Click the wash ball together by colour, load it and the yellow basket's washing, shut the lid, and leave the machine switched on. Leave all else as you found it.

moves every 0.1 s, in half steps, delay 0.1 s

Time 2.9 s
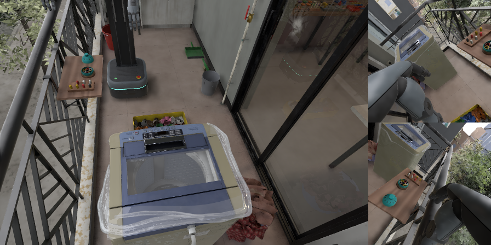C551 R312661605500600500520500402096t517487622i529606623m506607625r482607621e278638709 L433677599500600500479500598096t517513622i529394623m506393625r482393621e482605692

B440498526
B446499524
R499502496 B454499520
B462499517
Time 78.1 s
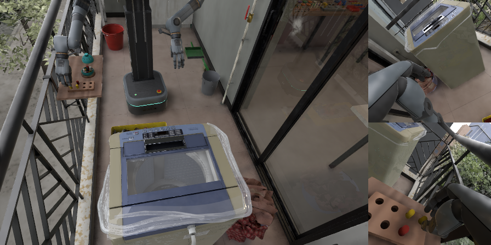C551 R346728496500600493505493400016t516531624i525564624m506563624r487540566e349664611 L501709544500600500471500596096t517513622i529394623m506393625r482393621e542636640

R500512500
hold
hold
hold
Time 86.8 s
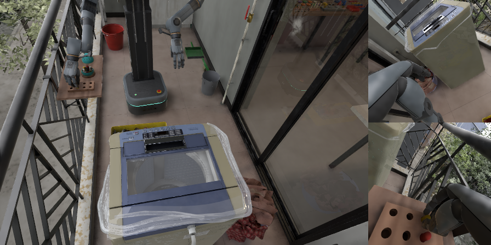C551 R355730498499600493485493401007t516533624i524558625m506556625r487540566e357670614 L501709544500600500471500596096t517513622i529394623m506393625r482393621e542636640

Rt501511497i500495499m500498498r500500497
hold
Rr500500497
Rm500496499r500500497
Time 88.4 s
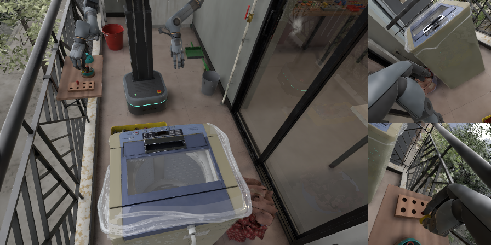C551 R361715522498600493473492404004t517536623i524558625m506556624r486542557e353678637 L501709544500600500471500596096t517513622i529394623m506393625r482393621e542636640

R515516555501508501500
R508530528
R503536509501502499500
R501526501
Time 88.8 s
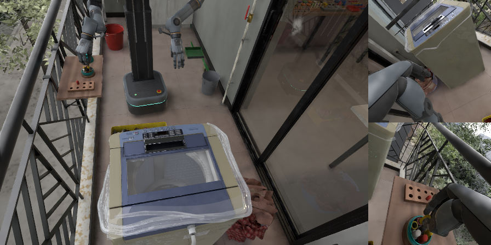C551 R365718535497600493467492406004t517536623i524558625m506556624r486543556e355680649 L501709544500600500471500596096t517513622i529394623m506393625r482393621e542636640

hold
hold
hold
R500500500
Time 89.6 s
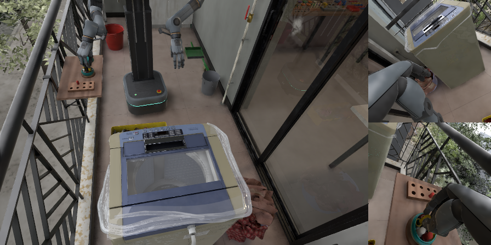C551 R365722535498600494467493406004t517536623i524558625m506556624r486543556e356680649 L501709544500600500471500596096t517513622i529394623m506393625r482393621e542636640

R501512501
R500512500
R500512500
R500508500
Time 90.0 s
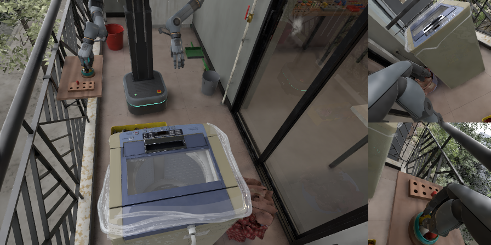C551 R365725535498600494467493406004t517536623i524558625m506556624r486543556e357680649 L501709544500600500471500596096t517513622i529394623m506393625r482393621e542636640

hold
hold
Rt501511497
Rt500508497i500494498m500496498
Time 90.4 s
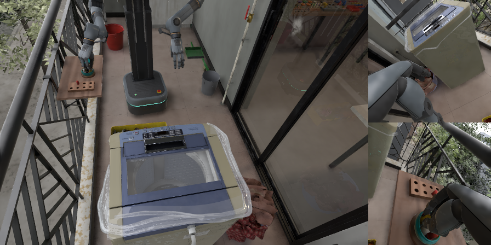C551 R365726535498600494467493406004t517536623i524558625m506556624r486543556e357680649 L501709544500600500471500596096t517513622i529394623m506393625r482393621e542636640

Rt500503499i500498499m500499499
Rt500499500i500501500m500501500
Ri500502500m500502500
Rt500498500i500502500m500502500
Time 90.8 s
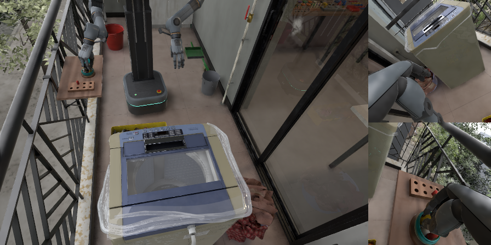C551 R365726535498600494467493406006t516535623i525558625m506557624r486543556e357680649 L501709544500600500471500596096t517513622i529394623m506393625r482393621e542636640

Rt500498500i500502500m500502500
Rt500496500i500503500m500503500
hold
Rt500498500i500503500m500503500r500499502
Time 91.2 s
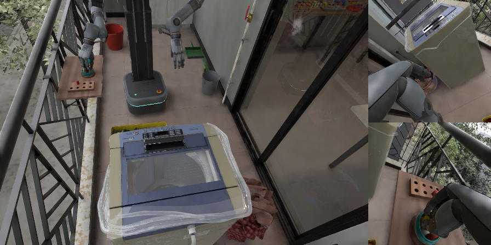C551 R365726535498600494467493406011t516532623i525561625m506560624r486543556e357680649 L501709544500600500471500596096t517513622i529394623m506393625r482393621e542636640

Rr500499505
Ri500501500m500502500r500500506
R500498500r500499505
R500494500r500499505
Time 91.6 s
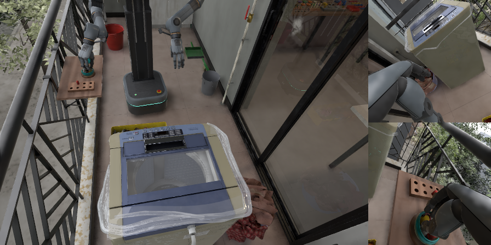C551 R365726535498600494467493406016t516530623i525564625m506563624r487542561e357680649 L501709544500600500471500596096t517513622i529394623m506393625r482393621e542636640

R499480499r500499504
R496468493r500499504
R488474470500498500500
R478488446500494500500e482490447
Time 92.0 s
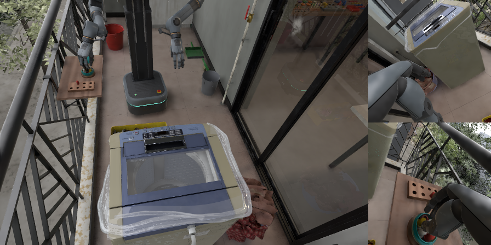C551 R365721534498600493467493406016t516530623i525564625m506563624r487540566e356680646 L501709544500600500471500596096t517513622i529394623m506393625r482393621e542636640

R470498426500494500500e481484432
R466504416500494500500
R466504416500492500500
R469506422499494501500
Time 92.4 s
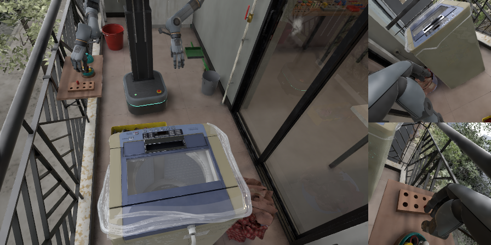C551 R358721517498600494472494404016t516530623i525564625m506563624r487540567e353676630 L500709544500600500471500596096t517513622i529394623m506393625r482393621e542636640

R478514446499496501500
R488524473
R494520491
hold
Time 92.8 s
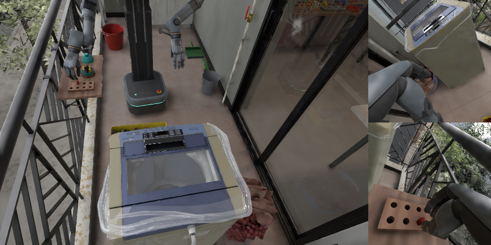C551 R354724507498600494474494404016t516530623i525564625m506563624r487540567e354673623 L501709544500600500471500596096t517513622i529394623m506393625r482393621e542636640

R501500501
hold
R501502501
R500510500
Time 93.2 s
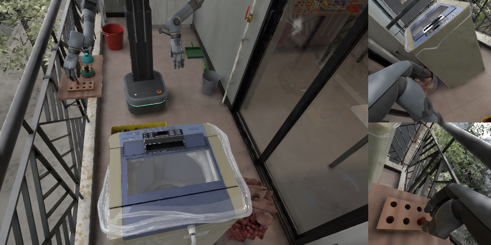C551 R354725507498600493474493404016t516530623i525564625m506563624r487540567e354674623 L501709544500600500471500596096t517513622i529394623m506393625r482393621e542636640

R499520499
R499524499
R499522499
R499512499
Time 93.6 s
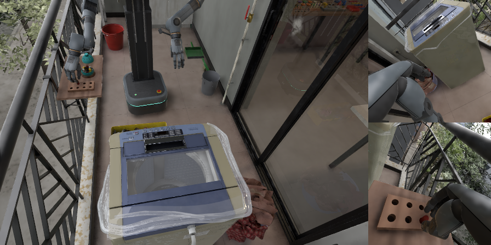C551 R354728507498600494474493404016t516530623i525564625m506563624r487540567e355674623 L501709544500600500471500596096t517513622i529394623m506393625r482393621e542636640

hold
hold
Rt501502500i500497500m500498500
Rt501504500i500495500m500496500
Ri499495500m500496500
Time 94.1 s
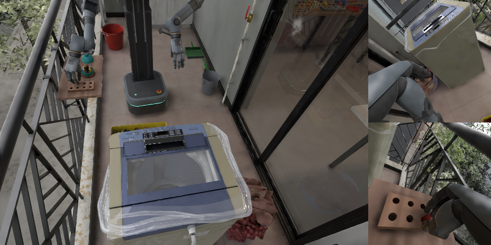C551 R354730507498600493474493404013t517532623i525561625m506562624r487540567e355674622 L501709544500600500471500596096t517513622i529394623m506393625r482393621e542636640

Rt500503501i499494500m500496501
Rt500503501i499494500m500496501
Rt500504500i500498500m500495500
Rt500502499i500498499m500498499
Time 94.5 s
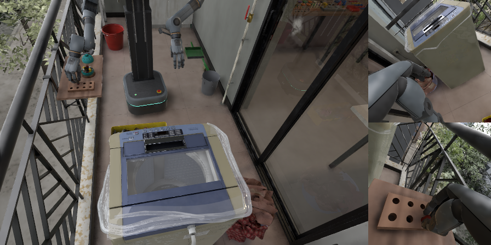C551 R354730507498600493474493404007t517534624i524557626m506558625r487540567e355674622 L501709544500600500471500596096t517513622i529394623m506393625r482393621e542636640

Rt501507498i500496498m500497498r500500499
Rt501511496i499493497m500495497r500500497
Rt501510497i500494498m500496498
Rt501510497m500496498r500500497
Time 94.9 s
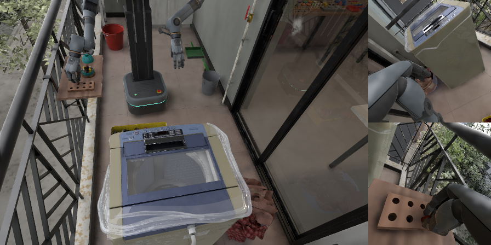C551 R354730507498600493474493404005t517535623i524556625m506557625r487540564e355674622 L501709544500600500471500596096t517513622i529394623m506393625r482393621e542636640

Rr500500497
R500498500r500500497
R500484500
R500464500r500500497
R500446503
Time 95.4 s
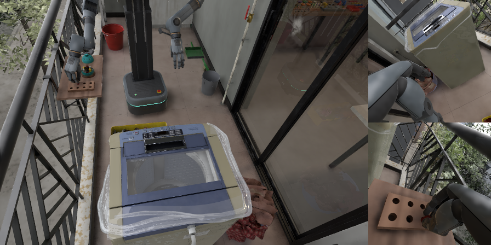C551 R354729507498600493474493404005t517535624i524556625m506557625r487540561e355674622 L501709544500600500471500596096t517513622i529394623m506393625r482393621e542636640

R503438511
R514452540500498500500r500501498
R522470571
R527486588t501512496i499493498m500495498
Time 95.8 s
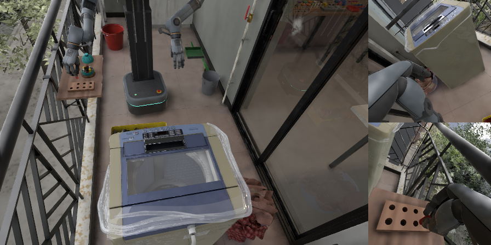C551 R355717512498600493475493403005t517535624i524556625m506557624r487541558e351675631 L501709544500600500471500596096t517513622i529394623m506393625r482393621e542636640

R528492590501498499500t501513496r500501499
R523504572501498499500i499492497m500494497e492508566
R516516551r500501499
R508530528t502511497i499493498m500495498r500501499
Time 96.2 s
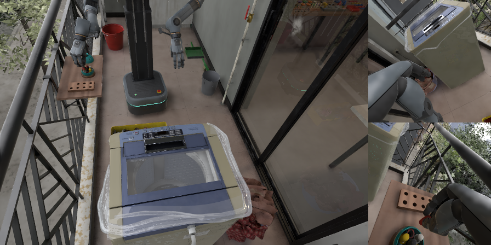C551 R361716529498600493476493403004t517536623i524556625m506557624r487542557e350678645 L501709544500600500471500596096t517513622i529394623m506393625r482393621e542636640

R504536510
R501524501
R500508500
hold
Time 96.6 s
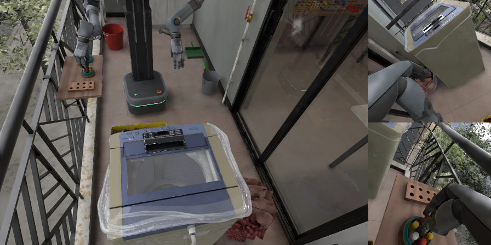C551 R361721532498600493476493403004t517536624i524556625m506557625r486543556e351678647 L500709544500600500471500596096t517513622i529394623m506393625r482393621e542636640

hold
R500504497
R499508496
R500510497t501512496
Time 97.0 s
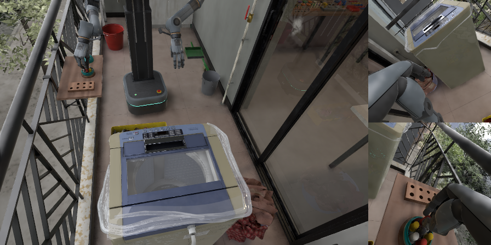C551 R361722531498600493476493403004t517536624i524556625m506557625r486543556e352678646 L501709544500600500471500596096t517513622i529394623m506393625r482393621e542636640

R501510499i499493497
R500510500t501513496
R500510500
R500508500m500494497
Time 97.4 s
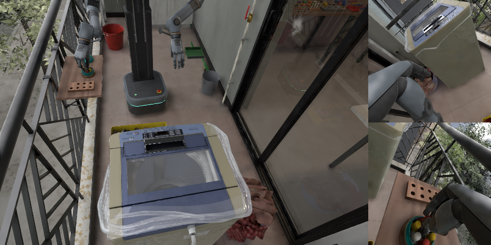C551 R361725531498600493476493403004t516536624i524556625m506557625r486543556e352678646 L501709544500600500471500596096t517513622i529394623m506393625r482393621e542636640

hold
Rt502509497i500494498m500496498
hold
Rt501507498i500496499m500497499
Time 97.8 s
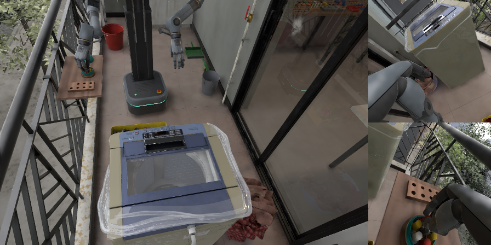C551 R361725531498600493476493403004t517535624i524556625m506557625r486543556e352678646 L501709544500600500471500596096t517513622i529394623m506393625r482393621e542636640

Rt500503499i500499499m500499499
Rt499500500i500501500m500501500
Rt500499500i500501500m500501500
Rt500498500i500502500m500502500
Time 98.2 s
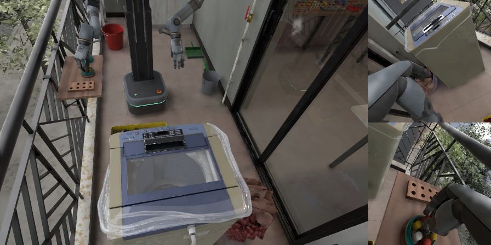C551 R361725531498600493476493403006t516534624i524557625m506558625r486543556e352678646 L501709544500600500471500596096t517513622i529394623m506393625r482393621e542636640

Rt500498500i500502500m500502500
Rt500495500i501507500m500505500r500499502
Rt500496500i501505500r500499505
Rr500497506
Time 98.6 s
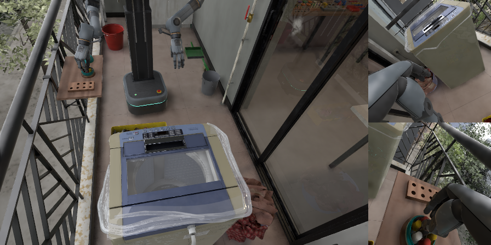C551 R361725531498600493476493403013t517531624i525562625m506561625r487542557e352678646 L501709544500600500471500596096t517513622i529394623m506393625r482393621e542636640

Rr500498506
Rr500499505
R500498500t500501500r500500504
R500494500t500501500
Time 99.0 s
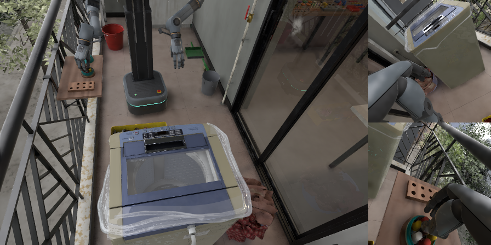C551 R361725531498600493476493403017t517529624i525564625m506563625r487540565e352678646 L501709544500600500471500596096t517513622i529394623m506393625r482393621e542636640

R499480504
R497468511503500500500
R491468528509500497500
R484476544516500496500
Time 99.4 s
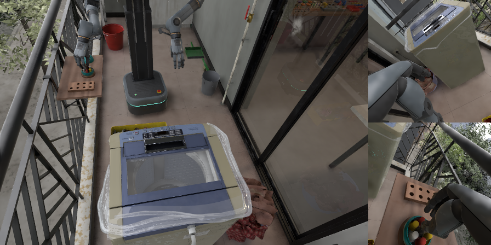C551 R361719534499600496476496403016t517530624i525564625m506563625r487540566e350678648 L501709544500600500471500596096t517513622i529394623m506393625r482393621e542636640

R481482552518500496500
R482482553518500496500
R485482545516500496500
R488486537511498497500
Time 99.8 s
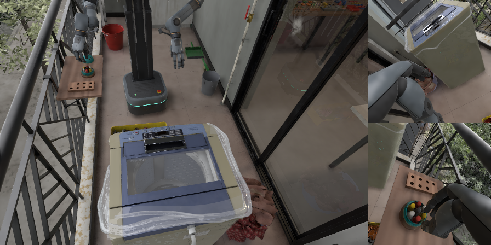C551 R357715545502600509476509403016t517530624i525564625m506563625r487540566e346676653 L500709544500600500471500596096t517513622i529394623m506393625r482393621e542636640

R493494521507500499500
R498498507
hold
hold
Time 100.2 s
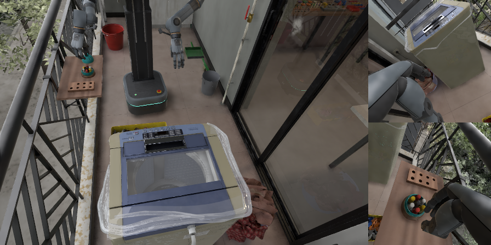C551 R356714548503599512476512404016t517530624i525564625m506563625r487540566e346675654 L501709544500600500471500596096t517513622i529394623m506393625r482393621e542636640

hold
Rt500495501i501506501m500497497
Rt500483502i502520503m500486486
Rt500468501i503531501m500480468
Rt500463498i503534498m500485461
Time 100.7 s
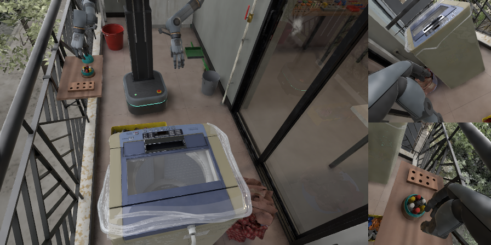C551 R356714548503599512476512404022t517525625i526570626m506559621r487540566e346675654 L501709544500600500471500596096t517513622i529394623m506393625r482393621e542636640

Rt500471496i502524496m500495467
Rm500500481
Rm500500492
Rm500499496
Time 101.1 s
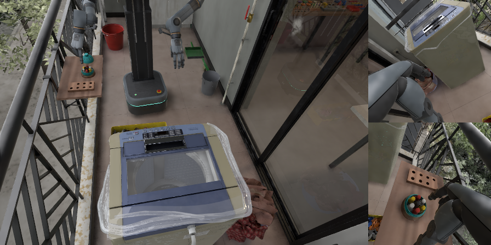C551 R356714548503599512476512404070t517488622i529605624m506544578r487540566e346676654 L501709544500600500471500596096t517513622i529394623m506393625r482393621e542636640

R500504500
R500522497m500500499
R500540494
R500540494
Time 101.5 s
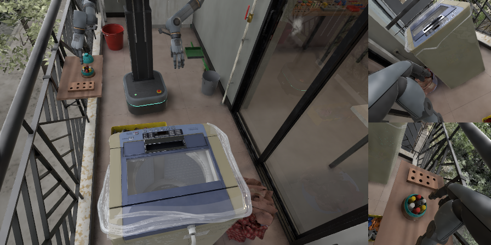C551 R356716548503599512476512404071t516487622i529605624m506544575r487540566e346676654 L501709544500600500471500596096t517513622i529394623m506393625r482393621e542636640

R500530497
R499524501
R497522503e496498504
R499524504
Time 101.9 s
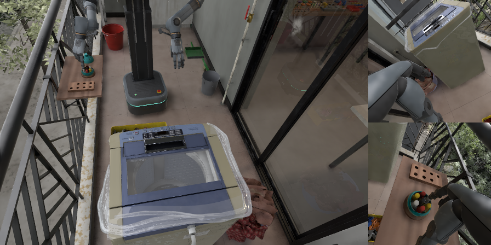C551 R356724547503599512476512404071t516487622i529606624m506544575r487540566e347676654 L501709544500600500471500596096t517513622i529394623m506393625r482393621e542636640

R497530506
R499528504i500497501
hold
Ri499494502
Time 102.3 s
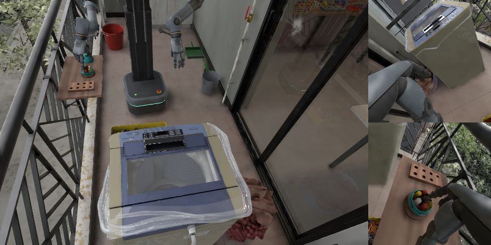C551 R356725547502600508476508403073t516487622i529610622m506544575r487540566e347676655 L501709544500600500471500596096t517513622i529394623m506393625r482393621e542636640

Ri499492503
R500522506i499490504
R500518506i499489504
R501496504i499488504
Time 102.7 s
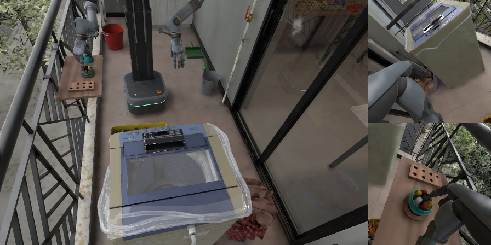C551 R356725547502600507476507403074t516487622i530611621m506544575r487540566e347676656 L501709544500600500471500596096t517513622i529394623m506393625r482393621e542636640

R506478500i499489504
R520474492i499492502
R536478488i500501500
R527496493i501505498
